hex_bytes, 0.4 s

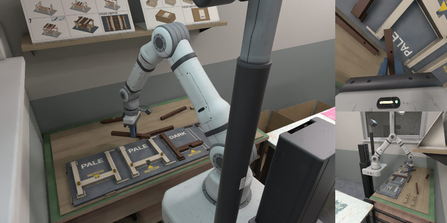R -174 674 917, -1 100 0, -21 0 -98, 17. Base. Camera 751, -1 51 86, 100 1 0

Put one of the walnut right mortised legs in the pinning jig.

C5D6A67FA7F580AB09FFF800800800
